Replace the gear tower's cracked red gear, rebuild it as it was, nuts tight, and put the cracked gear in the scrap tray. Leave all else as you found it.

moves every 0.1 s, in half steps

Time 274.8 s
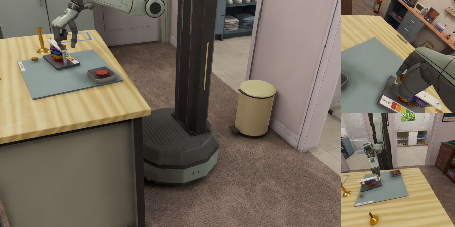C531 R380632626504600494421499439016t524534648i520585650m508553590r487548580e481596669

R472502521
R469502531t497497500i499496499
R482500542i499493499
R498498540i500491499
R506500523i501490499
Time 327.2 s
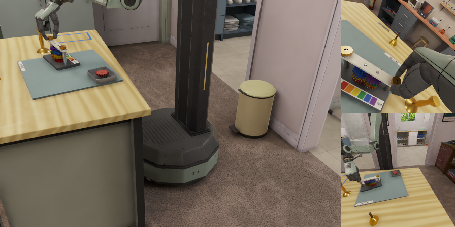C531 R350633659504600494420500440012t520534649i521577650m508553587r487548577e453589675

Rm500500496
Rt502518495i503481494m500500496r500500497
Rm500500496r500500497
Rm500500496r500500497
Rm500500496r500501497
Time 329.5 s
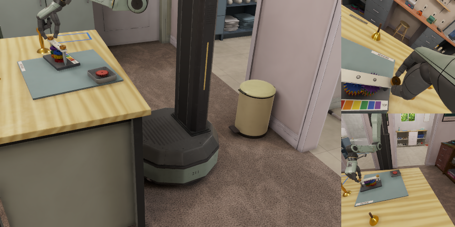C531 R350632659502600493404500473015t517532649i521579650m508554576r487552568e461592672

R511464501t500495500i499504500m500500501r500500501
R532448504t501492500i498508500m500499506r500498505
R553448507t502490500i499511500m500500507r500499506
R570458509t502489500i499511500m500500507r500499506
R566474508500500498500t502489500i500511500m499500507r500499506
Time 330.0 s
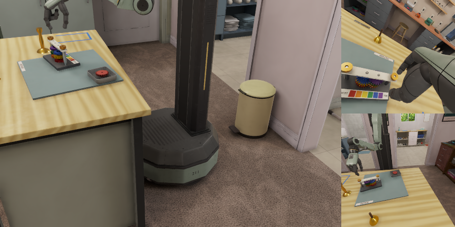C531 R360620660501600494404499473030t518522649i520590650m508553583r487551573e468594673

R547484505t501489500i500511500m499499506r500498505
R525492502t501492500i500509500r500498504
Ri500505500m500500502
hold
R500500500r500500501
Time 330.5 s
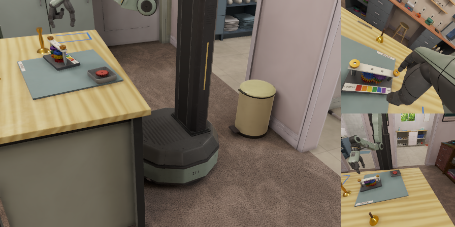C531 R367618661502600493404500473047t520511649i520601650m508553589r487548579e473595673

hold
hold
hold
hold
hold
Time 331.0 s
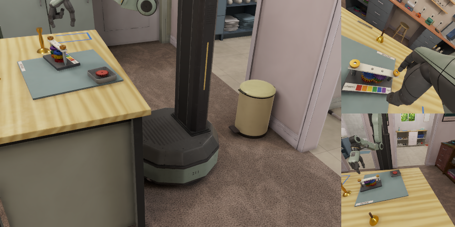C531 R367618661502600493404500473047t520511649i520601650m508553589r487548580e473595673

hold
hold
hold
hold
hold
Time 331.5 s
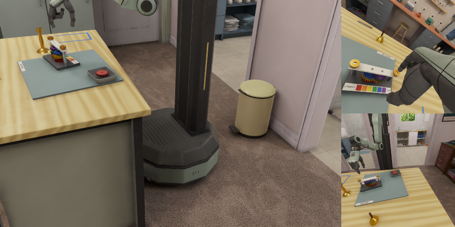C531 R367618661502600493404500473047t520511649i520601650m508553589r487548580e473595673

done
